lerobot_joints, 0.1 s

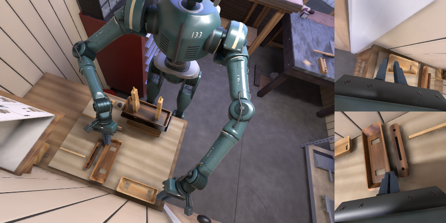R joints 49 44 -66 95 -137 56 54, 567 -193 35, 54 19 -82, 2 -98 -21, 3. L joints 83 20 -114 42 -49 32 11, 716 145 75, 49 -43 -76, -1 -87 49, 19. Torso joints 467. Base. Camera 682 63 828, -44 -2 -90, -30 95 12
{"right_j1.pos": 49.1, "right_j2.pos": 44.4, "right_j3.pos": -65.9, "right_j4.pos": 95.3, "right_j5.pos": -136.9, "right_j6.pos": 55.6, "right_j7.pos": 54.2, "right_grip.pos": 3, "left_j1.pos": 83.4, "left_j2.pos": 19.7, "left_j3.pos": -114.0, "left_j4.pos": 42.3, "left_j5.pos": -48.6, "left_j6.pos": 31.6, "left_j7.pos": 10.8, "left_grip.pos": 17, "t1.pos": 466.9, "forward.pos": 0.0, "left.pos": 0.0, "turn_left.pos": 0.0}

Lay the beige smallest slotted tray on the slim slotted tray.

{"right_j1.pos": 49.8, "right_j2.pos": 44.8, "right_j3.pos": -65.4, "right_j4.pos": 96.4, "right_j5.pos": -136.0, "right_j6.pos": 56.8, "right_j7.pos": 54.1, "right_grip.pos": 0, "left_j1.pos": 82.8, "left_j2.pos": 19.1, "left_j3.pos": -113.8, "left_j4.pos": 41.5, "left_j5.pos": -48.6, "left_j6.pos": 31.3, "left_j7.pos": 10.5, "left_grip.pos": 17, "t1.pos": 466.9, "forward.pos": 0.1, "left.pos": -0.2, "turn_left.pos": 0.0}
